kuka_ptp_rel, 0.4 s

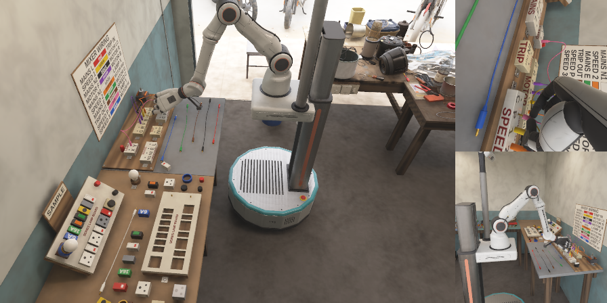R joints -11 40 122 23 -50 -56, 710 57 67, 61 -52 -60, 64 77 0, 0, tips 25 59 154, 25 84 156, 9 64 89, -14 61 79, -31 60 71. Torso joints 584. Base. Camera 201 1439 1132, 6 -70 -71, -100 -8 0

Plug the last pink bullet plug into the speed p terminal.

PTP_REL {A1 0.15, A2 0.79, A3 -0.41, A4 -0.14, A5 -0.41, A6 0.28}
